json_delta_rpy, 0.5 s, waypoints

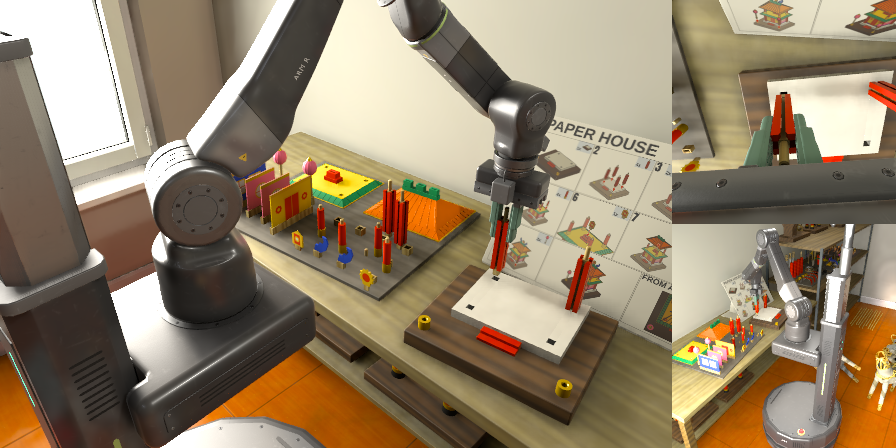R 507 -256 150, 0 0 -100, 9 -100 0, 19. Base. Camera -261 -605 651, 61 61 -52, 70 -72 -2

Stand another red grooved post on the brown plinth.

{"arm": {"position": {"x": -0.3, "y": 0.6, "z": -5.6}, "grip": 0.12}}
